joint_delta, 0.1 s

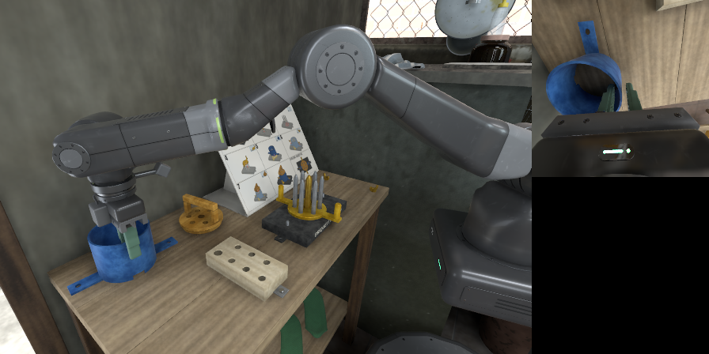R joints -30 75 24 0 81 141, 746 315 72, 0 0 -100, -93 36 0, 20. Torso joints 443. Camera 332 614 418, 36 -84 -41, -92 -39 0

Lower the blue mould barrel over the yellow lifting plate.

R500500500500500500480
